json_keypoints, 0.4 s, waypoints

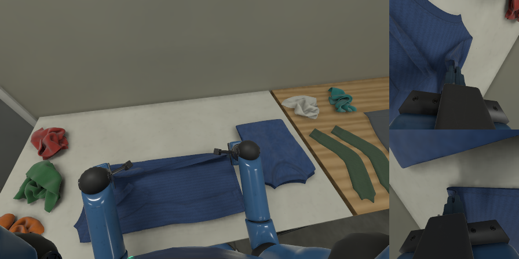R 511 -166 875, 45 8 -89, -88 -14 -46, 5. L 378 340 929, 40 30 -87, 81 32 49, 4. Base. Head 0 52. Camera 105 0 1585, 62 0 -79, 0 -100 0
{"right": {"points": [456.9, -175.8, 981.9, 521.5, -164.7, 880.6, 499.9, -168.3, 869.4]}, "left": {"points": [329.4, 305.0, 1033.4, 387.6, 344.4, 935.3, 367.8, 336.6, 923.5]}, "base": [0.0, 0.0, 0.000], "head": [-0.002, 0.907]}

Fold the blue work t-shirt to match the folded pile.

{"right": {"points": [437.9, -178.5, 968.0, 507.4, -167.2, 870.3, 490.5, -169.9, 860.0]}, "left": {"points": [294.8, 287.7, 1000.7, 346.2, 337.7, 904.0, 331.0, 329.6, 893.8]}, "base": [0.4, 0.0, 0.000], "head": [-0.010, 0.910]}
